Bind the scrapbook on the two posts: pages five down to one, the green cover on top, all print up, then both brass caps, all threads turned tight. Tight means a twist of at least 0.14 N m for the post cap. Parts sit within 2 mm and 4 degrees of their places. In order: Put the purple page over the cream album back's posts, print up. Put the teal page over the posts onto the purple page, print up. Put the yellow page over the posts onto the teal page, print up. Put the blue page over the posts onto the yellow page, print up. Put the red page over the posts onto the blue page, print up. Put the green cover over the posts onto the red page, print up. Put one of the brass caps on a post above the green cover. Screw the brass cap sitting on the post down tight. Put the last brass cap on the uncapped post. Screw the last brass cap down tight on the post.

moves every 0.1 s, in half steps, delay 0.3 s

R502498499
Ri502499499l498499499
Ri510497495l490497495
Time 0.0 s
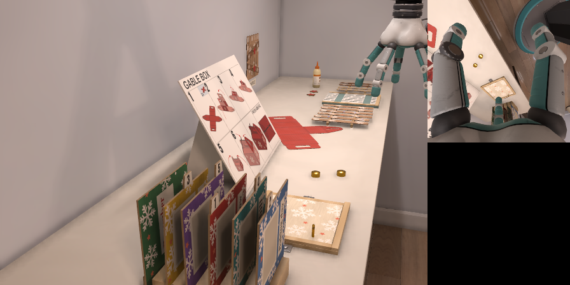C519 R606553500500600500472500404158t500410647i585472647m553573647r447573647l415472647e639408450

Ri519494490l481494490
Ri518494489l482494489
Ri517495487l483495487
hold
Ri509497492l491497492
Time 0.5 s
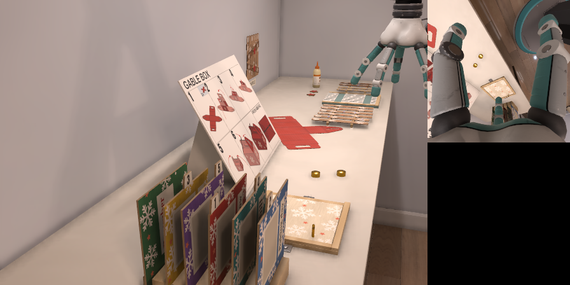C519 R606553500500600500472500404158t500410647i600467640m553573647r447573647l400467640e639408450

hold
Ri504498496l496498496
R491498491498504501500t500504500m498497500r502497500
R475496476495512498500t500507500m496494500r504494500
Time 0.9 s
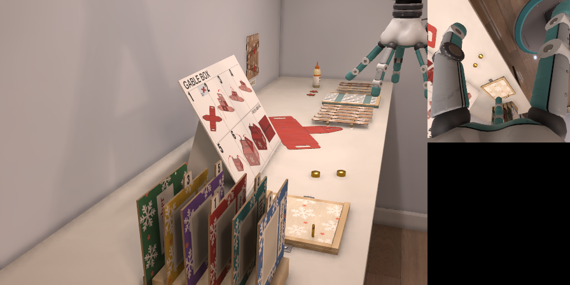C519 R606553500500600500472500404158t500410647i610464632m553573647r447573647l390464632e639408450

R455496462492522497500t500510500m494492500r506492500
R438496450489528496500t500510500m494492500r506492500
R431494444488530497500t500508500m494492500r506492500
R430494443487532495500t500506500m494492500r506492500
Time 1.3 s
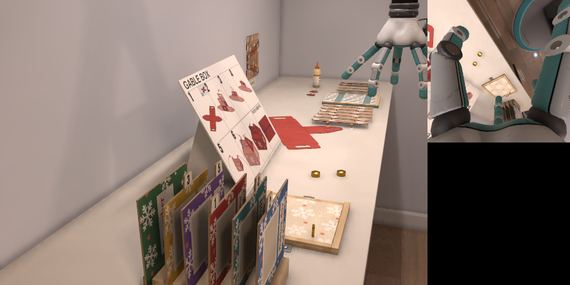C519 R602553497501600497466498406152t500416647i612463629m549568647r451568647l388463629e637408449

R430494443487534495500t500505500m494491500r506491500
R430494443486534498500t500506500m494491500r506491500
R432494442486532498500t500507500m494491500r506491500
R432494442485532496500t500508500m493491500r507491500
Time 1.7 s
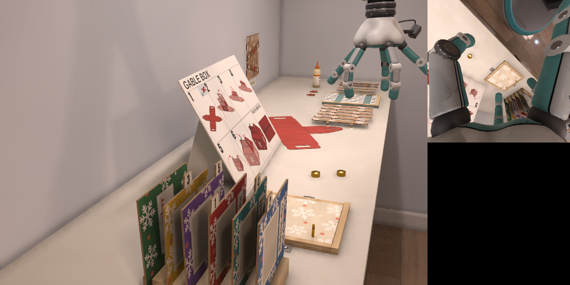C519 R587552484503599488445492417128t500427647i612463629m542558647r458558647l388463629e630409446

R430494443487532495500t500508500m493491500r507491500
R431494444488532497500t500508500m493491500r507491500
R431494444486532498500t500508500m493491500r507491500
R431494444486532498500t500508500m493491500r507491500
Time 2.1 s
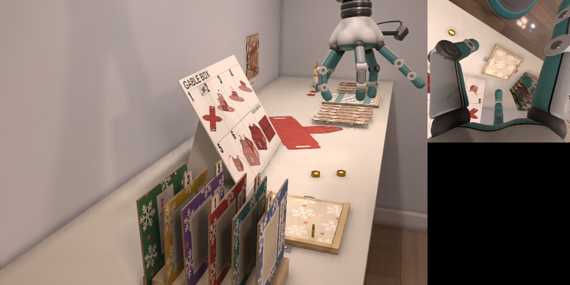C519 R572551472502597478426486434104t500436647i612463629m534547647r466547647l388463629e623412444

R431496444486534498500t500508500m493491500r507491500
R430494443486534498500t500509500m493490500r507490500
R433496443488532497500t500510500m493490500r507490500
R433496443488532497500t500511499m493490499r507490499
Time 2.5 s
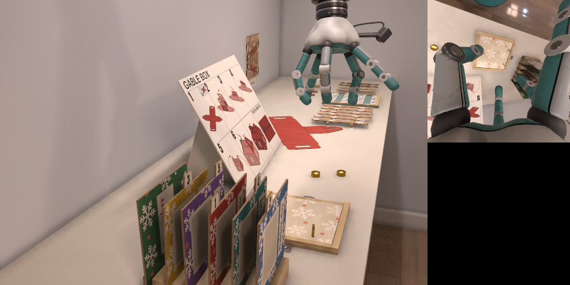C519 R556550459498595469412483456079t500446647i612463629m526536647r474536647l388463629e616416441

R433496443485532496500t500511499m493491499r507491499
R431496444485532496500t500511500m493491500r507491500
R431498444488534497500t500511500m493491500r507491500
R430498443488534497500t500511500m497496500r503496500
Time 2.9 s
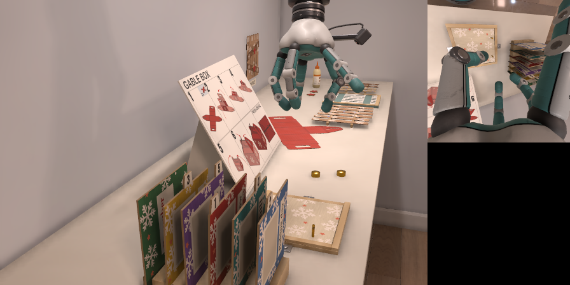C519 R541549447492592461403483481051t500459647i612463629m517524647r483524647l388463629e610419437

R433500443486532498500t500511500m497495499r503495499
R433502443486532498500t500511500
R433506443488534497500t500504500m499498500r501498500
R431510444488534497500t500508496i498501502m494492496r506492496l502501502
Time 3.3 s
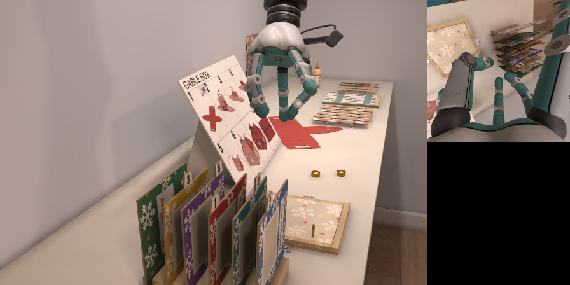C519 R525549434485588455401486506028t500473647i612463629m511516647r489516647l388463629e604424434

R440516449488530499500t500502500i501500500m500499500r500499500l499500500
R451524459488524499500t500501500m500499500r500499500
R466526472493518499500t500509496i498501501m495494496r505494496l502501501
R479524484496512500500t500500501i500501500m501502501r499502501l500501500
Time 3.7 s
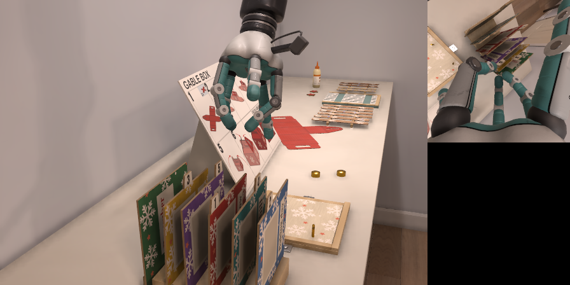C519 R511551423477585452405490529017t500481646i612463630m509512646r491512646l388463630e598429429

R491516491t500500501i501500499m500501500r500501500l499500499
R499506498t500497503m502505502r498505502
Rt500499501
Ri504498496l496498496
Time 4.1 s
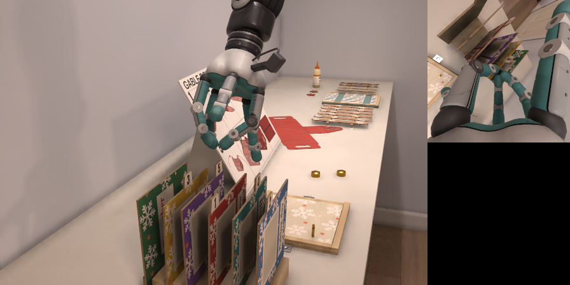C519 R502557415471582451410494543010t500486645i609465633m508510645r492509645l391465633e593435426

Rm501501501r499501501
hold
hold
R504496505i501500499l499500499
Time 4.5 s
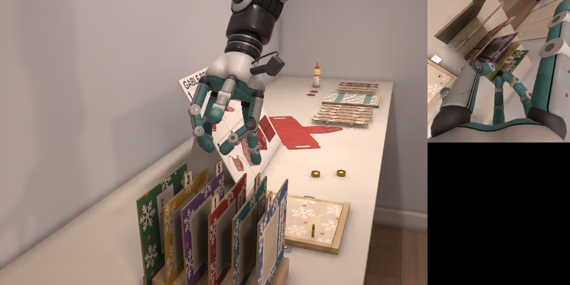C519 R502557415471582451410494543016t500484646i611464631m509513646r491513646l389464631e593436426

hold
R505496502
hold
Ri502499498l498499498
R503502501
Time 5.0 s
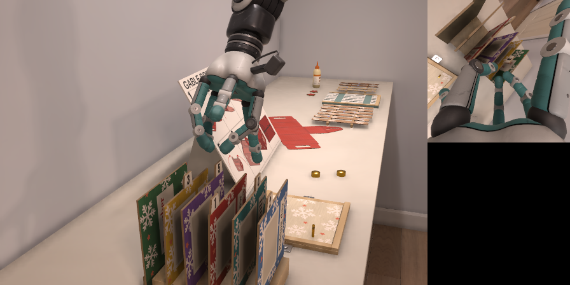C519 R502557416471582451410493543017t500484646i612464630m509513647r491513647l389464630e593436427

R503520501
R505536502498502501500i501500499l499500499
R505542502
R505538502
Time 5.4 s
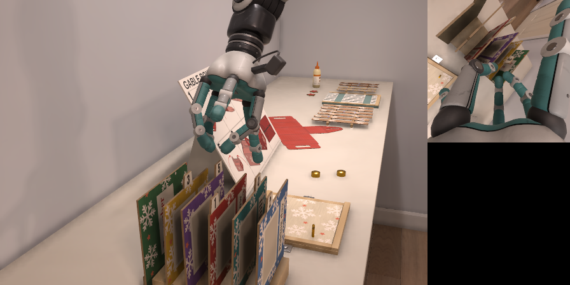C519 R502557416471582451410493543017t500484646i612463630m509513647r491513647l388463630e593436427

R503524501
R503510501
Ri502499498l498499498
hold
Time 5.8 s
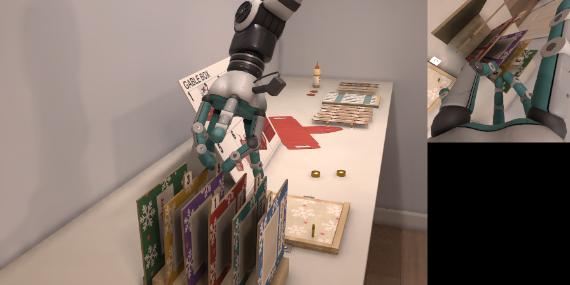C519 R503566416470581450410494544017t500484646i611464631m509513647r491513647l389464631e590441428

Rt500502500m499498500r501498500
Rt500505500m497496500r503496500
Rm497495500r503495500
Rt500505500m497495500r503495500
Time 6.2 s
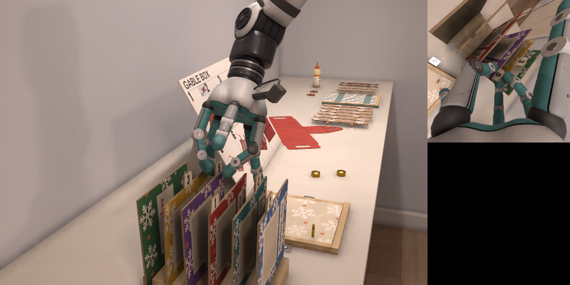C519 R503568416470581450410494544017t500484646i612463630m509513647r491513647l388463630e590442428

Rt500505500m496495499r504495499
Rt500505500m495494501r505494501
Rt500501499
Rt500512491i498501502m491489490r509489490l502501502
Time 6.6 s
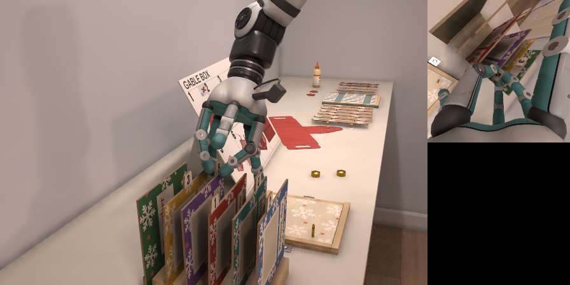C519 R503567416470581450410494544007t500489647i613463629m507509647r493509647l387463629e590442428

Rt500524482i495502504m485481480r515481480l505502504
Rt500530475i493502506m482478474r518477474l507502506
Rt500528477i494502505m482478476r518478476l506502505
R503494501t500527478i494502505m482476477r518476477l506502505
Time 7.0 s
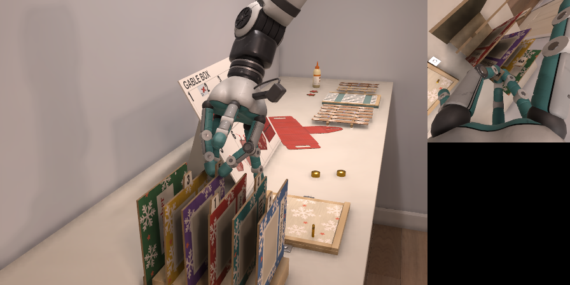C519 R503567416470581450410494544001t500491647i613463629m506505649r494505649l387463629e590442428

R503478501t500526479i494502505l506502505
R504458503i494502504l506502504
R505438506497500499500i494502504l506502504
R510424515493502499500
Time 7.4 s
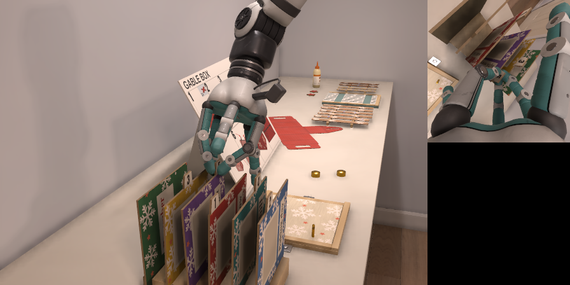C519 R503567416470581450410494544000t500494644i605466636m505506647r495506647l395466636e590442428

R516418537485506501500i495502503r518476477l504502503
R522424556474510501500
R527438569469512500500
R530450572467514500500i497501501m482476477l500499500
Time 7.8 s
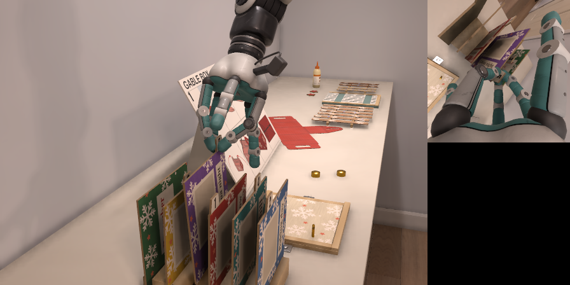C519 R503555417470581449411495545000t500494644i598468641m505506647r495506647l402468641e594435428

R532462571467514500500
R533472568466516499500i497501501l498499499
R534486566467518496500i497501502l497499498
R537496564471520494500
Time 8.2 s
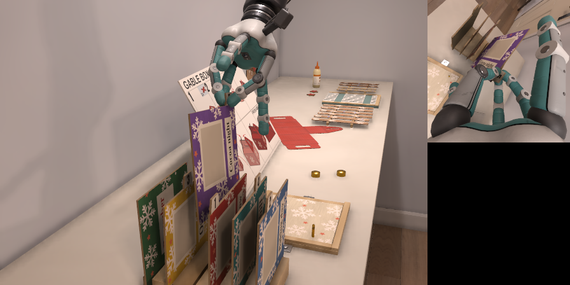C519 R508541430464569437415505553000t500494644i594470643m505506647r495506647l404469643e600431437

R540508561472522493500
R542518555473522491500
R544528550474522488500
R548536545476522487500
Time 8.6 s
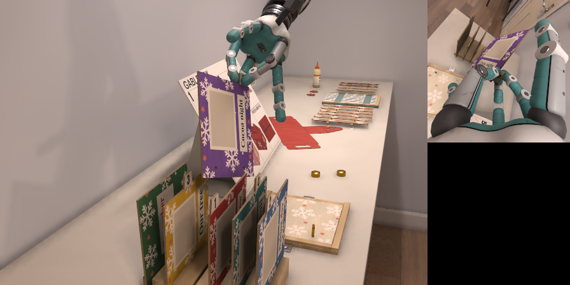C519 R515538444457553427423520561000t500494644i590471645m505506647r495506647l402468641e604434448

R552540539476522487500
R555542536475522485500
R554544534477522484500
R556546533477522484500
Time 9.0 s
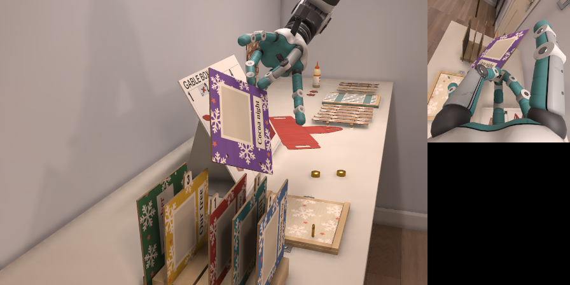C519 R524543455448543426436538567000t500494644i590471646m505506647r495506647l402468641e608439458

R555548531476522483500
R554548529476522483500
R553548528477522484500
R553550528479522484500
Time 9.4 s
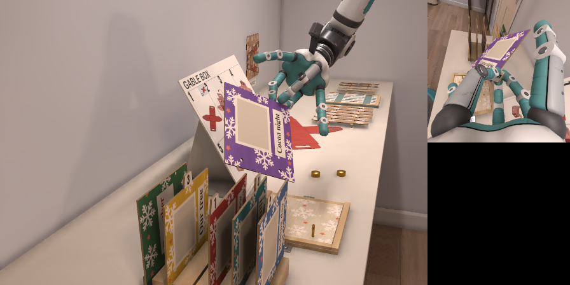C519 R535553463441536428453557568000t500494644i590471646m505506647r495506647l402468641e612446466

R552550526478522482500
R552550526476522483500
R553550523477522484500
R552550524477522484500
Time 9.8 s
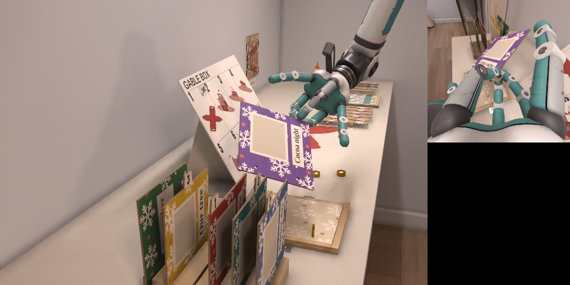C519 R546564470433532433472573563000t500494644i590471646m505506647r495506647l402468641e617453474

R551552522477522484500
R550552520477522484500
R548552517477520484500
R544552512475520485500
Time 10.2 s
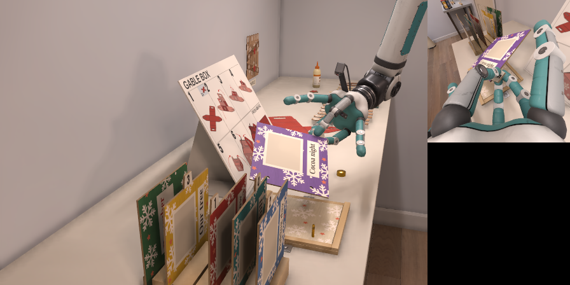C519 R557575476427530439492586551000t500494644i590471646m505506647r495506647l402468641e623462481

R536546501479518488500
R525538492482514491500
R512528483487510495500
R505520478492506497500
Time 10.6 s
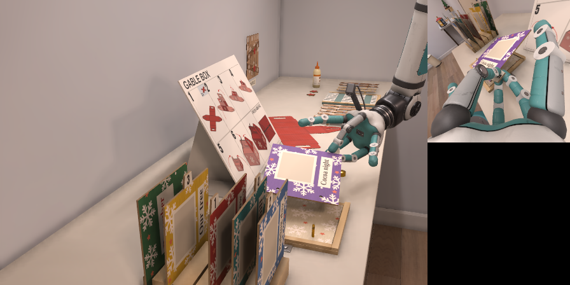C519 R567587480421528446509593535000t500494644i590471646m505506647r495506647l402468641e630472486

R501508484
hold
hold
hold
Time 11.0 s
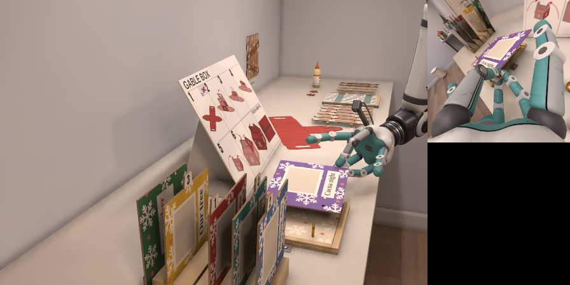C519 R570593478418526449515596524000t500494644i590471646m505506647r495506647l402468641e632478487

hold
R501498497
R500498496
R500498496498500501500
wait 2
